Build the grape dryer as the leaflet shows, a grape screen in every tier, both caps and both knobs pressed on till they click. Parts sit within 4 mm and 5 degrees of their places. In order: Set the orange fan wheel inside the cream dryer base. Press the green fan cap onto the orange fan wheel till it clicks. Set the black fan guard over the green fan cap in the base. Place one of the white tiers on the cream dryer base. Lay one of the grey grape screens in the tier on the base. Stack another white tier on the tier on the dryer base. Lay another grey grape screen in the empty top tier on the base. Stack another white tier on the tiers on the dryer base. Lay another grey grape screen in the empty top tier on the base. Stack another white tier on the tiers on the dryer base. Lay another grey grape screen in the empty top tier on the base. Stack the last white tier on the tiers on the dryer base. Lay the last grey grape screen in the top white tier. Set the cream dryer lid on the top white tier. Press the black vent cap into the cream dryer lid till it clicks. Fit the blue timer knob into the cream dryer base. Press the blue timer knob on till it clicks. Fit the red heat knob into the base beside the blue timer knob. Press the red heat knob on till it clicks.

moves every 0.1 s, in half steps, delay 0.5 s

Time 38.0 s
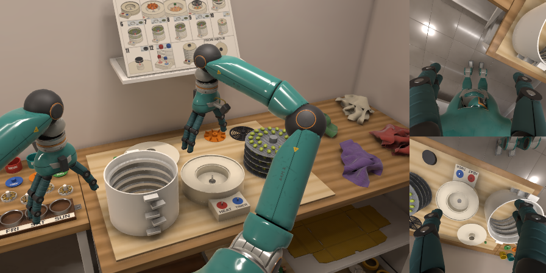C531 R502642490500600499430500429126t500425646i512574647m488574647e558606447 L420643423500600500570500571126t500575645i512426647m488426647e393604356

hold
R502492498e500488492 L500492500e494504506
R502476498e498462480 L502474498e488506512
R502458498502500502500e496438470 L504458496502500502500e490496514
R502448498e492428466 L502448496e498486512
R502448498e486430470 L502450498e504482512
R500456500e484434474 L500458502e506482512
R496474504e486440480 L496476504e502488508
R494496506498500498500e484458488 L494498504498500498500e498504508
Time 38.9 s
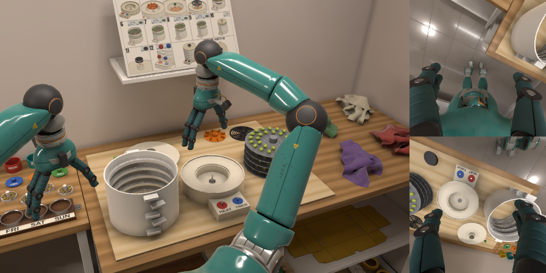C531 R502636490499600500429499429126t500425646i512574647m488574647e558599443 L421637423499600501570500571126t500575645i512426647m488426647e392604359

R496506504e488482496 L496508504e496510508
hold
hold
R502496498
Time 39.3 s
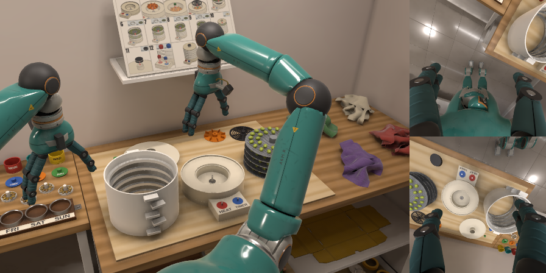C531 R502627489499600500429499429126t500425646i512574647m488574647e554584437 L421628423499600501570500571126t500575645i512426647m488426647e393600361

hold
hold
R504500500
R508498500500504502500
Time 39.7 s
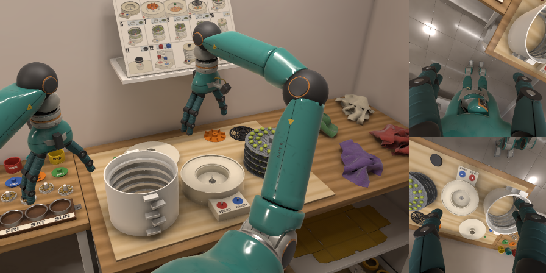C531 R502628490500600499429499429126t500425646i512574647m488574647e553582437 L420629423500600500570500571126t500575645i512426647m488426647e392602362

R512496500500506506500
R516496502498508508500
R520498502496510508500e528514506
R522500502496512508500e534518506
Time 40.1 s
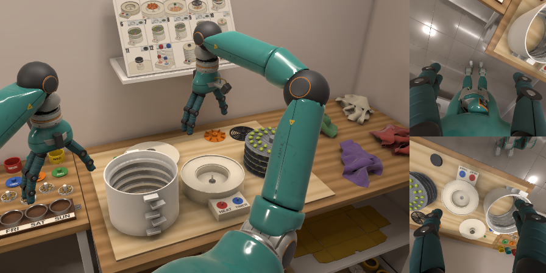C531 R502628490500600499429499429126t500425646i512574647m488574647e553582437 L420629423500600500570500571126t500575645i512426647m488426647e392601362

R524502502496512510500e536520506
R522502500496512512500e538524506
R522506500494514512500e540528510
R520510500492514512500e540532514
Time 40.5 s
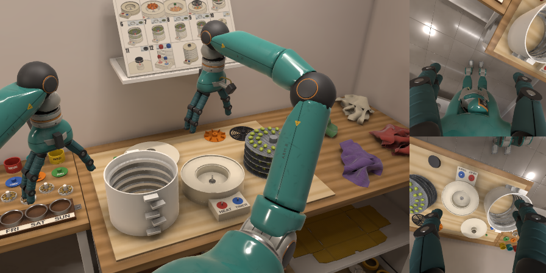C531 R505627490496600498426496433126t500425646i512574647m488574647e556583437 L420629423500600500570500571126t500575645i512426647m488426647e392601362

R516512498490514514500e540538516
R510516496488514514500e536542520
R504518496488512512500e530546522
R498520496488510512500e526548526
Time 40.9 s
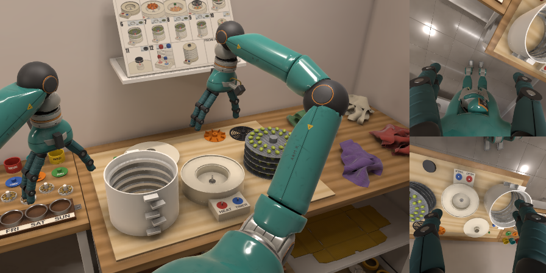C531 R510628490486599495420486442126t500425646i512574647m488574647e567589439 L420629423500600500570500571126t500575645i512426647m488426647e392602362

R488524494486508512500e520552532
R478522492486506510500e512552534
R470528490486504508500e502552538
R462528488486500508500e494552540
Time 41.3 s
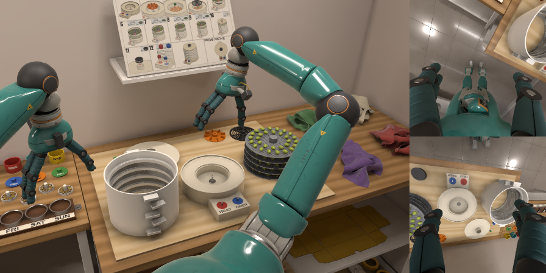C531 R512631489475596490417473452126t500425646i512574647m488574647e575598443 L420629423500600500570500571126t500575645i512426647m488426647e392601362

R454528489486498506500e486548542
R448530487488496502500
R440530485492494500500
R434532481494492498500e458528540
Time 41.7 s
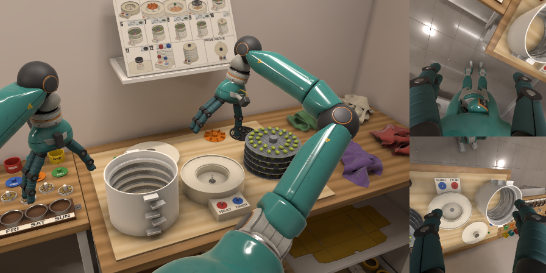C531 R508637487467592481417462460126t500425646i512574647m488574647e578610450 L420629423500600500570500571126t500575645i512426647m488426647e392602362

R430530477496488496500e452516537
R422528471498486494500e444512537
R426524469500486492500e438508535
R432518467504486492500e440498527
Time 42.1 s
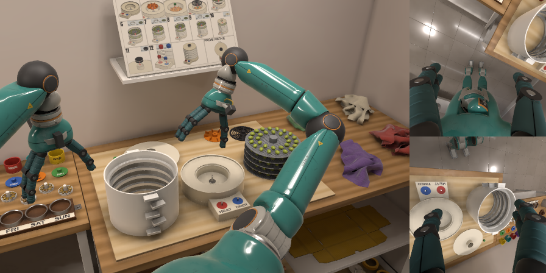C531 R498642485465590473419457461126t500425646i512574647m488574647e574617457 L420629423500600500570500571126t500575645i512426647m488426647e393601361

R434514463508486492500e440488521
R438510463510486490500e442482515
R444508463512488490500e440476511
R450504463514488490500e444476507
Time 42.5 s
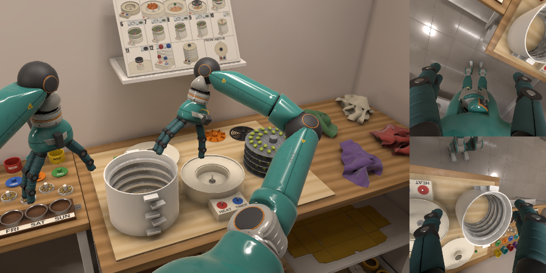C531 R481649478472590468421459454126t500425646i512574647m488574647e560623468 L420629423500600500570500571126t500575645i512426647m488426647e392601362

R456502467514490490500e446468501
R462500468516492490500e452466497
R468498470516492492500e454468495
R472498476516492492500e462466490
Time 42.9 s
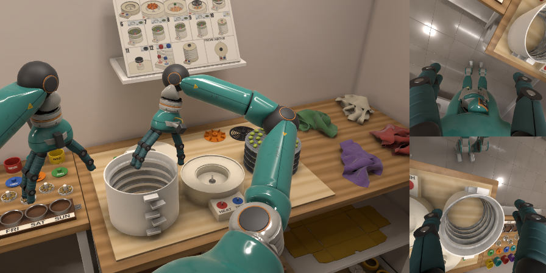C531 R467652470483594472424469443126t500425646i512574647m488574647e547619472 L420629423500600500570500571126t500575645i512426647m488426647e392602362

R476498480516494494500e464466488
R482496482514496494500e472470488
R486496484512496494500e476478490
R488498488512496496500e480480490
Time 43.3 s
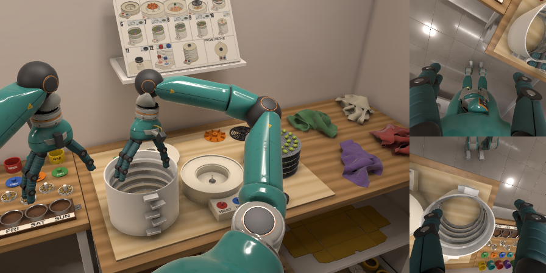C531 R459652464492598481426481436126t500425646i512574647m488574647e538614472 L420629423500600500570500571126t500575645i512426647m488426647e392601362

R492498492510498496500e486484492
R494494494506498498500e490488494
Re494492496
R498500500502500500500
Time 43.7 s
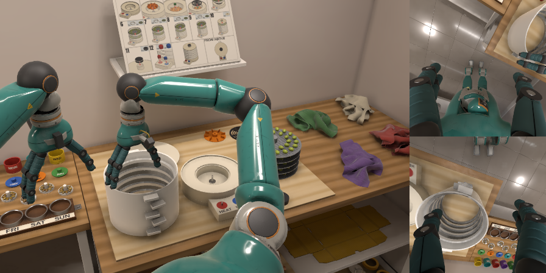C531 R455652460498600492428493431126t500425646i512574647m488574647e530606470 L420629423500600500570500571126t500575645i512426647m488426647e392601362

hold
hold
hold
hold
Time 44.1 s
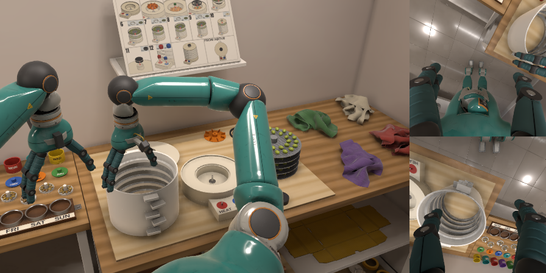C531 R453651458500600498429499429126t500425646i512574647m488574647e527603468 L420629423500600500570500571126t500575645i512426647m488426647e393601362

B501499499
B501496498
B502493497
B504491496
B505488495
B505486494
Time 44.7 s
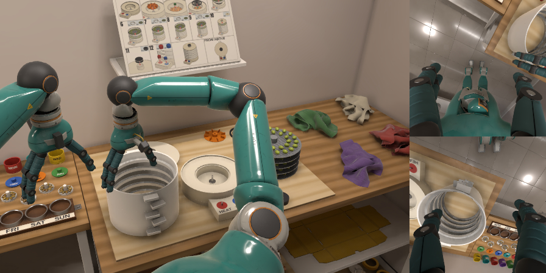C531 R453651459500600499429499429126t500425646i512574647m488574647e526602468 L420629423500600500570500571126t500575645i512426647m488426647e392601362

B506483493
B507481492
B508478491
B509476490
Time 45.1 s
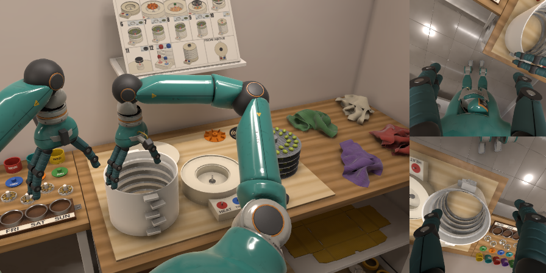C531 R456651463500600499428499430126t500425646i512574647m488574647e530602471 L423629428500600500571500570126t500575645i512426647m488426647e394601367

R500500500 B510474488
B510473487
B511471487
B512469487
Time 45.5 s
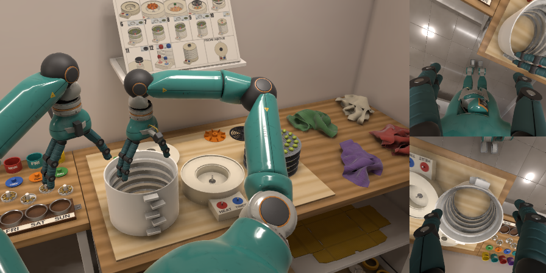C531 R463651472500600499427499432126t500425646i512574647m488574647e537602479 L429629438500600500573500569126t500575645i512426647m488426647e399601377

L500500502 B512467486
B513465485
B513464484
B513463484
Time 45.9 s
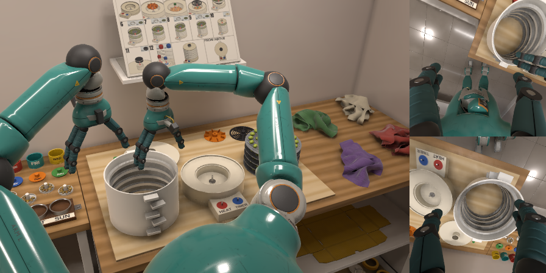C531 R471651483500600499425499434126t500425646i512574647m488574647e544602486 L437629450500600500575500566126t500575645i512426647m488426647e404601389

B514463484
B514462483
B514461483
B514461483
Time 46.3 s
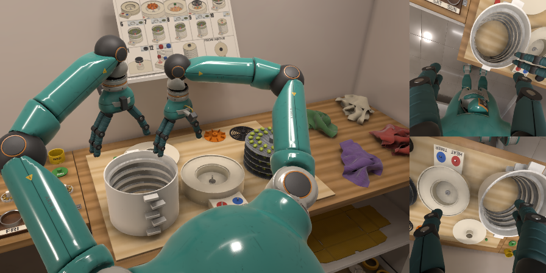C531 R484651499500600499422499438126t500425646i512574647m488574647e557602498 L448629467500600500578500563126t500575645i512426647m488426647e412601407

B515460483
B515460482
B514461483
B514462483
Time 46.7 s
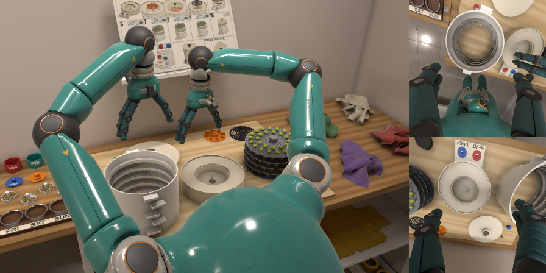C531 R500651515500600499419499442126t500425646i512574647m488574647e572602511 L462629486500600500581500559126t500575645i512426647m488426647e423601427

B514462483
B514463484
B513464485
B513464485
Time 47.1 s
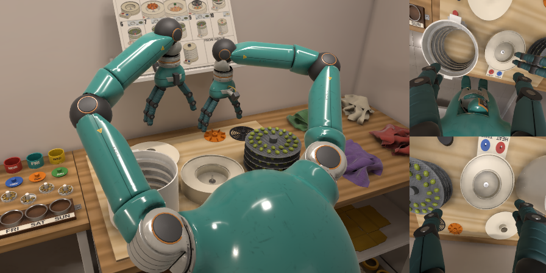C531 R517651532500600499416499446126t500425646i512574647m488574647e589602523 L478629505500600500584500554126t500575645i512426647m488426647e436601448

B513466485
B512467485
B511468486
B511470487
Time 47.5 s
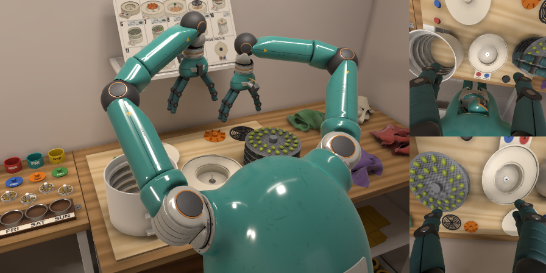C531 R537651549500600499413499451126t500425646i512574647m488574647e610602537 L496629523500600500587500549126t500575645i512426647m488426647e452601472

B511473488
B510474488
B509476490
B508478491
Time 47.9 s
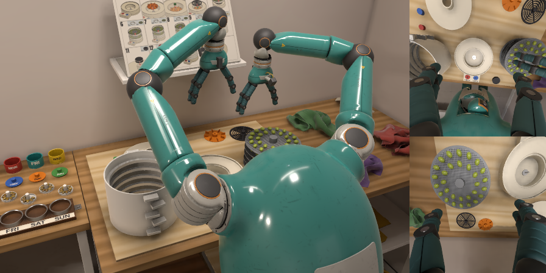C531 R551651559500600499411499455126t500425646i512574647m488574647e622602544 L509629536500600500589500546126t500575645i512426647m488426647e462601484

B507481492
B506484492
B505486493
B504488495
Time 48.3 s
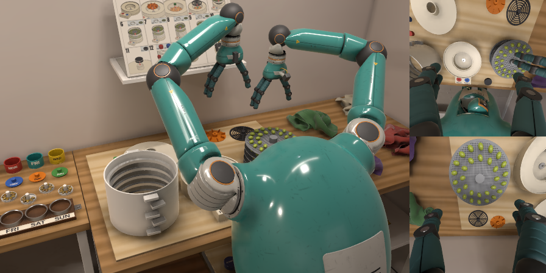C531 R564651569500600499409499458126t500425646i512574647m488574647e635602551 L521629547500600500591500542126t500575645i512426647m488426647e473601498

B504490496
B503493497
B501496498
hold
